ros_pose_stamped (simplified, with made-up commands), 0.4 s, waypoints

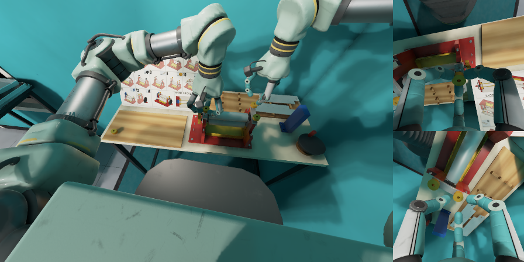R 499 -141 192, 0 0 -100, 100 4 0, 37, tips 0 -26 147, 23 13 146, -23 13 147. L 425 37 160, 0 0 -100, -40 92 0, 21, tips 0 19 132, 14 -9 132, -17 -9 132. Base. Camera 97 12 510, 56 10 -83, 18 -98 0
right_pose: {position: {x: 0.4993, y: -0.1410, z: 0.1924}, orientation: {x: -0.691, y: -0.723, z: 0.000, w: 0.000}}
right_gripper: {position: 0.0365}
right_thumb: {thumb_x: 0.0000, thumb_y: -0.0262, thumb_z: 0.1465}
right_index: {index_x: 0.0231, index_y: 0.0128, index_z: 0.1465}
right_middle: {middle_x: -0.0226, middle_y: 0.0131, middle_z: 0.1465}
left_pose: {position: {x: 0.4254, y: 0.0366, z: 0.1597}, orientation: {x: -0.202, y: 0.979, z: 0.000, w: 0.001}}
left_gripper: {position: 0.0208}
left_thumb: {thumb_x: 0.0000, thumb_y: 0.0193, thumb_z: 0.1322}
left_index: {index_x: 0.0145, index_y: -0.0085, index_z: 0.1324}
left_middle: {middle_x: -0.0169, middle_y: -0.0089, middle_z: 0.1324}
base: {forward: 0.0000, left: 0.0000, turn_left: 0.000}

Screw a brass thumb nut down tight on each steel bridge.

right_pose: {position: {x: 0.4984, y: -0.1407, z: 0.1860}, orientation: {x: -0.685, y: -0.728, z: 0.001, w: 0.001}}
right_gripper: {position: 0.0366}
right_thumb: {thumb_x: 0.0000, thumb_y: -0.0263, thumb_z: 0.1462}
right_index: {index_x: 0.0235, index_y: 0.0129, index_z: 0.1466}
right_middle: {middle_x: -0.0229, middle_y: 0.0132, middle_z: 0.1467}
left_pose: {position: {x: 0.4256, y: 0.0376, z: 0.1588}, orientation: {x: -0.202, y: 0.979, z: 0.000, w: 0.001}}
left_gripper: {position: 0.0053}
left_thumb: {thumb_x: 0.0000, thumb_y: 0.0170, thumb_z: 0.1310}
left_index: {index_x: 0.0093, index_y: -0.0062, index_z: 0.1299}
left_middle: {middle_x: -0.0127, middle_y: -0.0069, middle_z: 0.1303}
base: {forward: 0.0001, left: 0.0000, turn_left: 0.000}
